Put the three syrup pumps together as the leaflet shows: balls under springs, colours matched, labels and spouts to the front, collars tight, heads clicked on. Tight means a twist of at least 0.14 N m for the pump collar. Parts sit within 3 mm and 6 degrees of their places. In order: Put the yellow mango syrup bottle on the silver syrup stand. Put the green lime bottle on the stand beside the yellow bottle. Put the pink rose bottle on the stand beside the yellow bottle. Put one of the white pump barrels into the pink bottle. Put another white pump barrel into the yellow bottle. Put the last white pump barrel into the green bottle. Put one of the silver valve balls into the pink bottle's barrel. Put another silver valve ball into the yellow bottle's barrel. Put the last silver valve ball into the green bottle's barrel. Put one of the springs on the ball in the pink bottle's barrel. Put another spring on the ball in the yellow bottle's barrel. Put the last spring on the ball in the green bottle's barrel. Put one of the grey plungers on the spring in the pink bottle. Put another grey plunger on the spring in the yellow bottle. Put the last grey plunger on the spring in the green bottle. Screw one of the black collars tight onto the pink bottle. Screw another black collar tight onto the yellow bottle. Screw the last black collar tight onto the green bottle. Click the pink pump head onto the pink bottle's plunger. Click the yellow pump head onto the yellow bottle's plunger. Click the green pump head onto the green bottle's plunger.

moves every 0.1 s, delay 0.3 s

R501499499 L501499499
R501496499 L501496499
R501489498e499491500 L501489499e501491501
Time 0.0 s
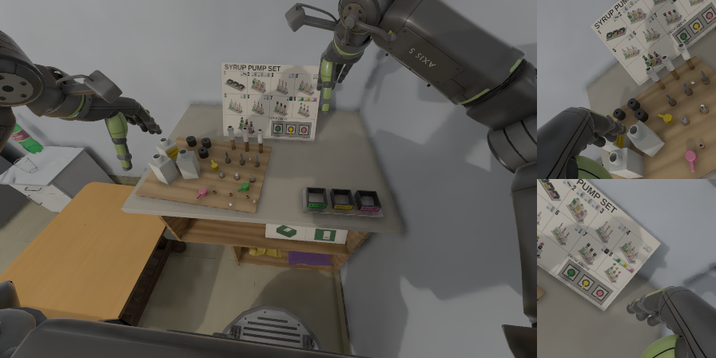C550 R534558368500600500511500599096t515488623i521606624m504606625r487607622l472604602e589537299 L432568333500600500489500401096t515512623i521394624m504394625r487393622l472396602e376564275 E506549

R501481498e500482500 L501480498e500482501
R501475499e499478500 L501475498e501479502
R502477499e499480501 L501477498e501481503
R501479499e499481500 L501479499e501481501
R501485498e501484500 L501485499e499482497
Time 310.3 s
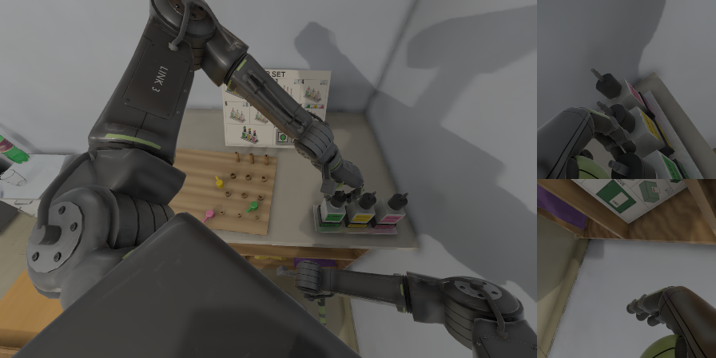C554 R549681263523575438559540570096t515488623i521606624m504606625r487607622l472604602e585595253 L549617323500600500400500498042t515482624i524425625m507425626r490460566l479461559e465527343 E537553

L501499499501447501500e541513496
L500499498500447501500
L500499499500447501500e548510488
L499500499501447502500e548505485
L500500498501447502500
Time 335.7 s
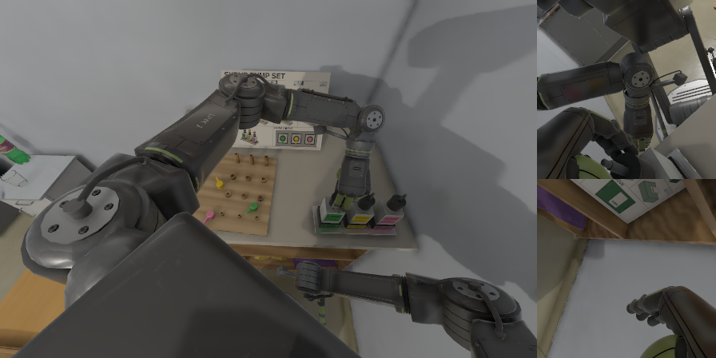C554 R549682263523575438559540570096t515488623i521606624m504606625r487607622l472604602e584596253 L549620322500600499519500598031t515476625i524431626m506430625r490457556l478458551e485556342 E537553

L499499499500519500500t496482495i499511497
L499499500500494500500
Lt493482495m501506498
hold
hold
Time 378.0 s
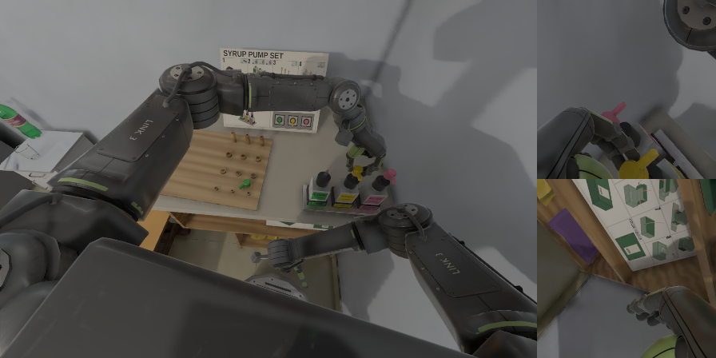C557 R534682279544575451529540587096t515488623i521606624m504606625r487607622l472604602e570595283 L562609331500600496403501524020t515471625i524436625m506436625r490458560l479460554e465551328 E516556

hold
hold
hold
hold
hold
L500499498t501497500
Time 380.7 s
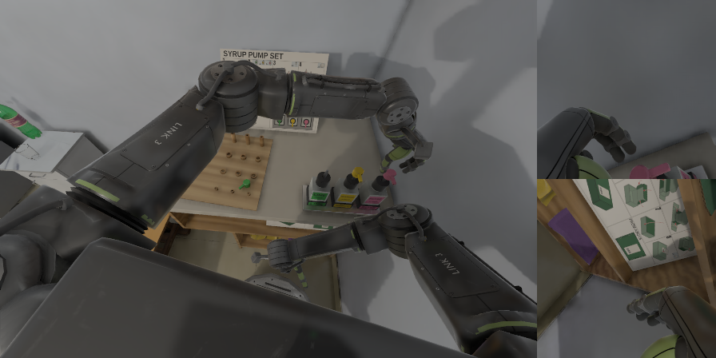C557 R534683279544575451529540587096t515488623i521606624m504606625r487607622l472604602e570595283 L584603328500600500401500489042t515482625i524425625m506425625r490460566l479461560e484548322 E516556

L499509499t500494500i500504500m500505500e501512500
Re501501501 L500509499t500495500i500504500m500505500e500515499
L499507499t500495500i500504500m500505500e500514499
L499503500t500495500i500504500m500505500e500509499
L499505500t500495500i500504500m500505500e500508499
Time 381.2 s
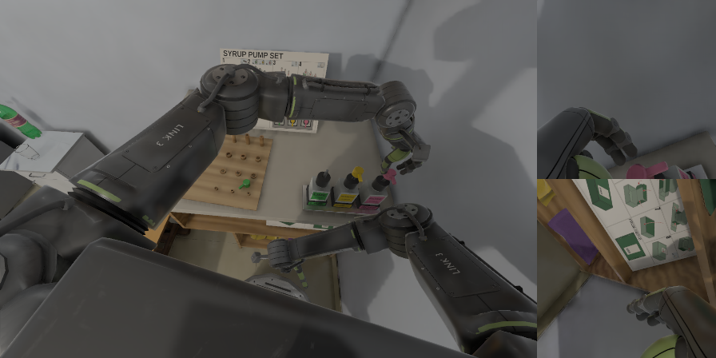C557 R534682280544575451529540587096t515488623i521606624m504606625r487607622l472604602e570595283 L584605328500600500401500489032t515476625i524429625m506430625r490460566l479461560e484549322 E516556

L499501499t500495499i500504500m500505500
Lt500500499i500504500m501500500
Lt500498499i500499500m500501499
Lt501490498i499502499m500504498r500499499l500500499
Lt501482495i499506498m499508497r500500497l500500497
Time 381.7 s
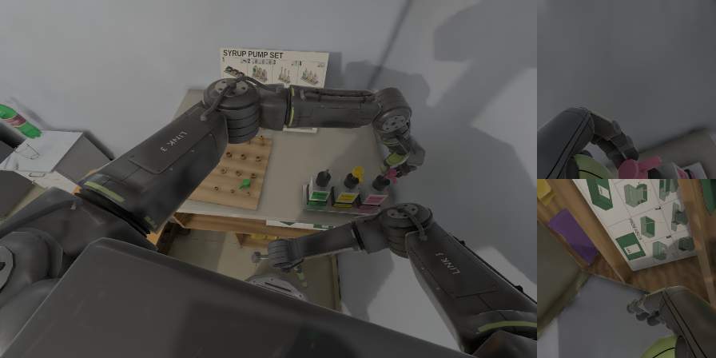C557 R534682279544575451529540587096t515488623i521606624m504606625r487607622l472604602e570595283 L584608328500600500401500489021t515471625i524435625m506436626r490460566l479461560e484554321 E516556

Lt502478493i499510497m499511496
Lr500500497
Lt501481494r500500497l501500498
L498499499l501499498
Lr500500497l501499498
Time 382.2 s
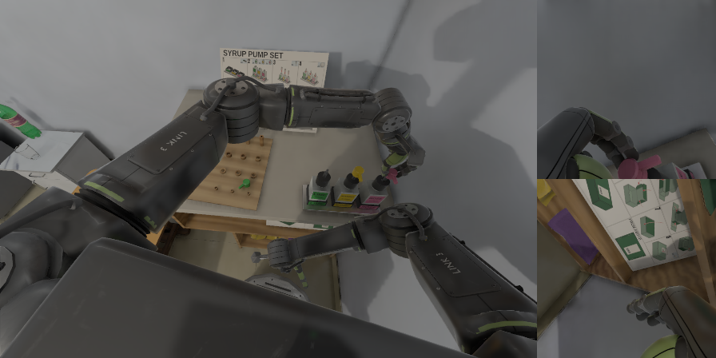C557 R534682279544575451529540587096t515488623i521606624m504606625r487607622l472604602e570595283 L584608328500600500401500489018t515469624i524435625m506436625r491460563l479461558e484554322 E516556

Lr499500497l500500498
hold
Lr500499497l500500498
hold
hold
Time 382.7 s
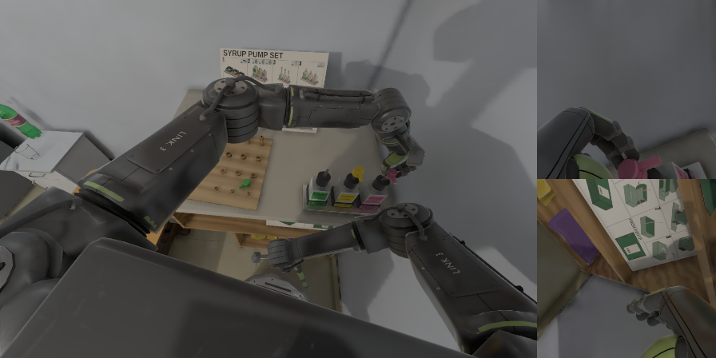C557 R534682279544575451529540587096t515488623i521606624m504606625r487607622l472604602e570595283 L584609328500600500401500489018t515469624i524436625m505437625r491460560l479460555e483554322 E516556

L498500501500502499500r499499499l500499498
L497502502499504498500
L497503501
L497504500t502481494r500498499l500499499
L498502500
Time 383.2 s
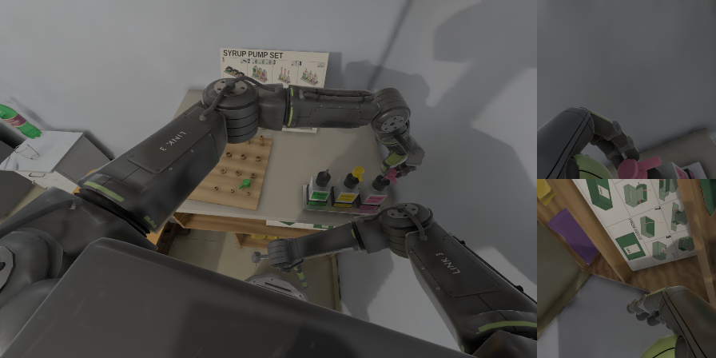C557 R534682279544575451529540587096t515488623i521606624m504606625r487607622l472604602e570595283 L584609329501600500400500490018t515469624i524436625m505437625r490459557l479460552e483554322 E516556

L498499500
L499495499
L499493500501500500500
L499493500502500500500
L499496500502500500500
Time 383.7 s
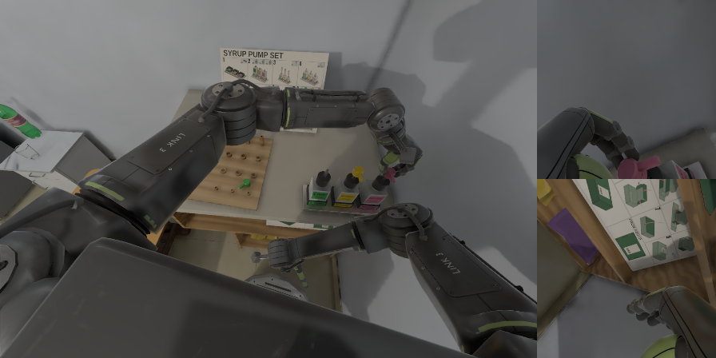C557 R534682279544575451529540587096t515488623i521606624m504606625r487607622l472604602e570595283 L583609329502600499400502493018t515469624i524436625m505437625r490457556l478458550e482556322 E516556

L499500499
L499502499499500500500
L499503500498500500500
L499502500497500500500
L499500501497500500500
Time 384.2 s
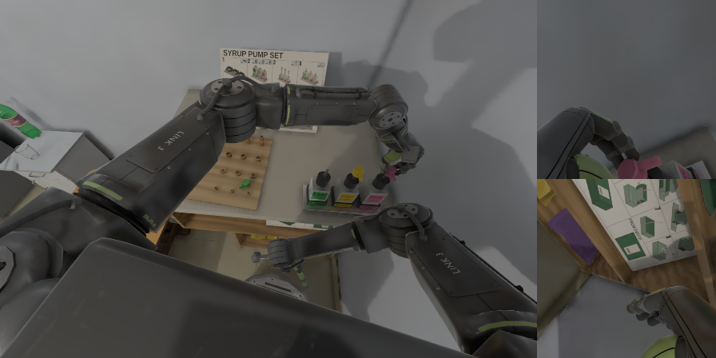C557 R534682279544575451529540587096t515488623i521606624m504606625r487607622l472604602e570595283 L583608330502600501400502493018t515469624i524436625m505437625r490457556l478458550e482555322 E516556

L499499501497500500500
hold
hold
hold
L499499498t501485496i498507498m501507497
